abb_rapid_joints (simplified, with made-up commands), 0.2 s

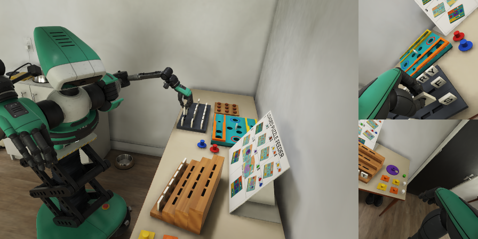R joints 32 114 25 107 112 -86 26, 437 -348 366, 0 0 -100, 100 0 0, 96, tips 15 -12 123, 21 106 124, 4 106 125, -13 107 122, -28 104 102. L joints 124 126 -89 125 72 -70 18, 371 553 126, 4 12 -99, -93 -35 -8, 3, tips 14 -37 124, 24 -54 126, 6 -56 125, -10 -41 57, -22 -41 52. Torso joints 131. Base. Camera 972 -601 755, -42 77 -48, 86 51 7
T_ROB_R: MoveAbsJ [31.9,114.5,25.4,107.0,112.4,-85.6,25.9], v10, fine, tool0;
T_ROB_R: g_MoveTo 96.0;
T_ROB_R: Set_thumb [14.9,-12.0,123.1];
T_ROB_R: Set_index [21.1,105.6,124.2];
T_ROB_R: Set_middle [3.9,106.3,125.3];
T_ROB_R: Set_ring [-12.6,106.7,121.6];
T_ROB_R: Set_little [-28.2,104.4,102.2];
T_ROB_L: MoveAbsJ [123.5,126.0,-89.1,125.4,72.0,-70.1,18.4], v10, fine, tool0;
T_ROB_L: g_MoveTo 3.1;
T_ROB_L: Set_thumb [14.0,-36.7,124.5];
T_ROB_L: Set_index [23.6,-53.9,126.3];
T_ROB_L: Set_middle [5.8,-55.9,125.2];
T_ROB_L: Set_ring [-9.6,-41.3,57.3];
T_ROB_L: Set_little [-21.6,-41.1,52.1];
Set_torso [131.3];
Set_base [0.0,0.0,0.0];

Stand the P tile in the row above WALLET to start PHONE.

T_ROB_R: MoveAbsJ [32.0,114.5,25.5,106.9,112.5,-85.7,25.8], v10, fine, tool0;
T_ROB_L: MoveAbsJ [123.0,120.0,-87.1,127.8,71.1,-73.9,26.2], v300, fine, tool0;
T_ROB_L: g_MoveTo 0.0;
T_ROB_L: Set_thumb [16.5,-51.9,119.4];
T_ROB_L: Set_index [21.6,-44.9,123.1];
T_ROB_L: Set_middle [5.5,-50.0,122.3];
T_ROB_L: Set_ring [-10.6,-42.2,55.7];
T_ROB_L: Set_little [-21.5,-41.8,50.6];
Set_base [0.0,0.1,0.0];
